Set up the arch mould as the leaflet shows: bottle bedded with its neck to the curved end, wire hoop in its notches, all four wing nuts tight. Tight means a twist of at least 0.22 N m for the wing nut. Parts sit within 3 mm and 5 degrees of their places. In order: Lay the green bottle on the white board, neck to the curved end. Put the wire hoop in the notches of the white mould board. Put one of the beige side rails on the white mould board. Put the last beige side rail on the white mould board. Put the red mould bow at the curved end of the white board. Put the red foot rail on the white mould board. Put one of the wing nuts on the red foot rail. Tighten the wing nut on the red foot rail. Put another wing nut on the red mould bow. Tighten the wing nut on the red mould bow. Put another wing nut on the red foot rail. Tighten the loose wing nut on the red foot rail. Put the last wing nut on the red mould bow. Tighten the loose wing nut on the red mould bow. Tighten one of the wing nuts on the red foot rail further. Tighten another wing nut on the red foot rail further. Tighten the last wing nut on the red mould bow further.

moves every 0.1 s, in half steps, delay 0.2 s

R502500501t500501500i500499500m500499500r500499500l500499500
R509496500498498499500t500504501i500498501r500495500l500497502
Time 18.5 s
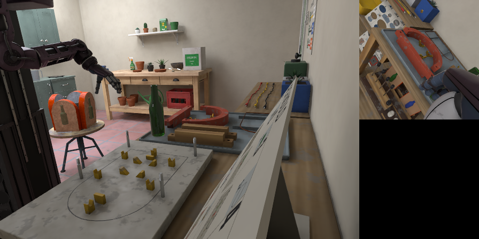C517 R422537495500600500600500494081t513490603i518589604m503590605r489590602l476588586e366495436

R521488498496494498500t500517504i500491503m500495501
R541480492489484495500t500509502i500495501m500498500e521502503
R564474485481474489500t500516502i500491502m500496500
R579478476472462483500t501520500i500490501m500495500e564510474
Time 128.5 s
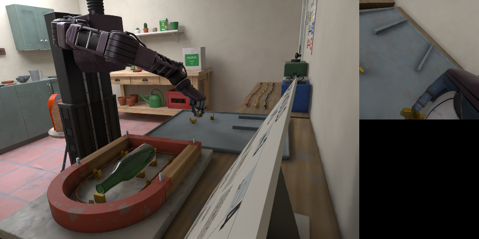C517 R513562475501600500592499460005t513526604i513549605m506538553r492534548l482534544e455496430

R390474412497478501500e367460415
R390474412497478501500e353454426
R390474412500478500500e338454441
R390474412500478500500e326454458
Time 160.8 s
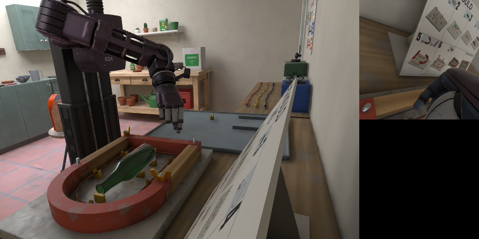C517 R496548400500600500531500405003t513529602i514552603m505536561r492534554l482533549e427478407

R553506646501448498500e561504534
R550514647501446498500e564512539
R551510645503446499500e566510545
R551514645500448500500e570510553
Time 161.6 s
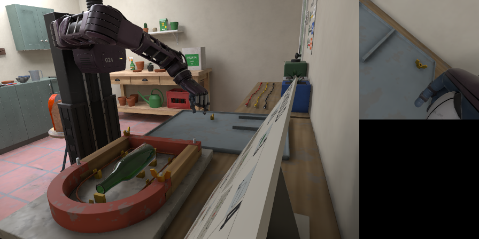C517 R515553455500600500585500447016t513519604i513559605m505536562r492534556l482533550e451481423

R547524639501450498500
R548528633500452500500e545546581
R540534616500458500500e529568572
R531536588501468498500e512578556
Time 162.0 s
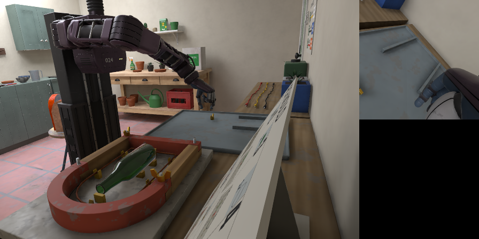C517 R525556482500600500598500479016t513519604i513559605m505536562r492534556l482533550e462486438

R520534557501480498500e499570537
R510526526501490498500e497552523
R502518510e494532508
hold
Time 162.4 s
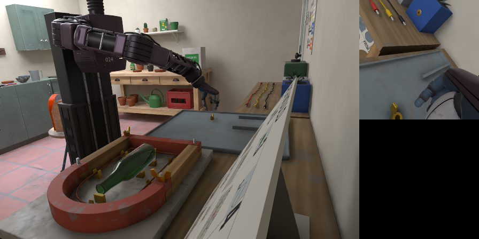C517 R531563501500600500600500502016t513519604i513559606m505536562r492534556l482533550e466499450

hold
R500500500
hold
hold
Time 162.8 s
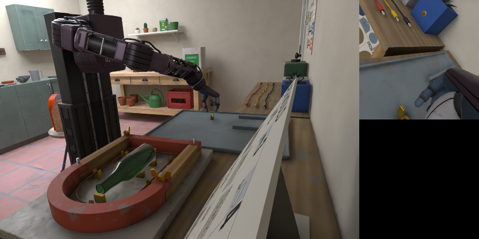C517 R531565502500600500600500503016t513519604i513559606m505536562r492534556l482533550e466503451

R500502500
R500506500e495518502
R499516497e491524500
R500524496e491530505
R500530496e490530507
R500530500e490532509
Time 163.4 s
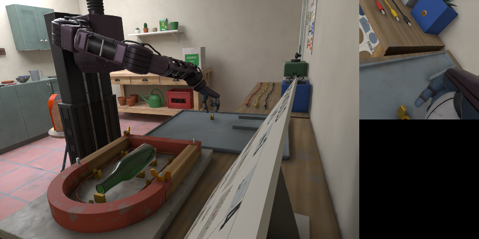C517 R532567502500600500600500503016t513519604i513559606m505536562r492534556l482533550e465506451

R500524500e490528507
R499516502e493522506
Re494514504
hold
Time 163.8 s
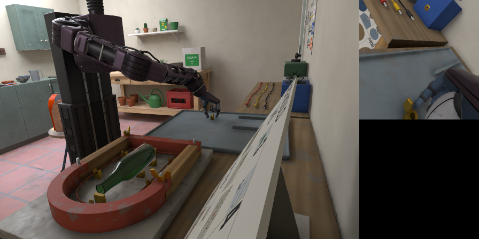C517 R532572501500600500600500503016t513519604i513559606m505536562r492534556l482533550e463511452

hold
hold
hold
hold
R497500501
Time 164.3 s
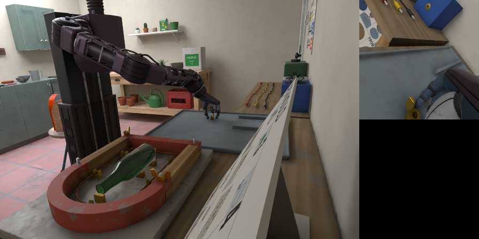C517 R532573501500600500600500503016t513519604i513559606m505536562r492534556l482533550e462513453

hold
R498502499
hold
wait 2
R499498502t500505500i500494500
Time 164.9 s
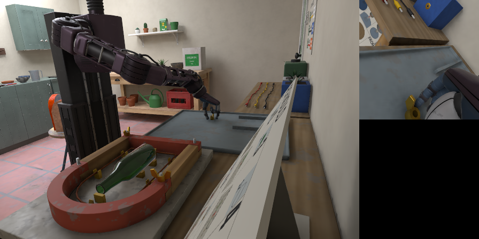C517 R532573501500600500600500503016t513519604i513559606m505536562r492534556l482533550e462513452

hold
Ri500494500
Rt500504500i501494500
Rt500503500i501494500
Rt500503500i501494500
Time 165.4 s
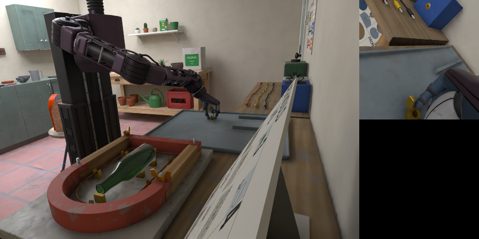C517 R532573501500600500600500503008t513524604i513553606m505536562r492534556l482533550e462513452

Rt500501500i500496499
Rt500507498i501492497m500500499r500500499l500500499
Rt501513496i502487495m500500497r500500497l500500498
Rt501516495i502486494l501500498
